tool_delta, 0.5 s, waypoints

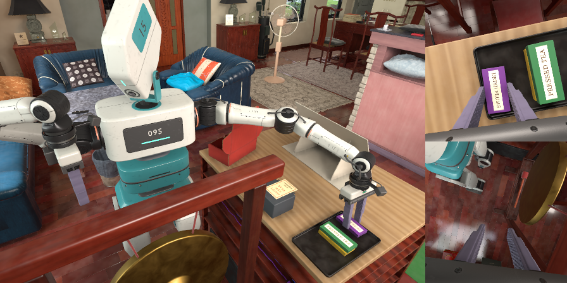R -358 509 546, 0 100 0, 58 0 -81, 50. L 527 794 702, 7 99 -12, -90 1 -44, 49. Base. Camera 1680, 0 53 85, 100 0 0

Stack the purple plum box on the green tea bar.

R500500500 L506500459499500500498
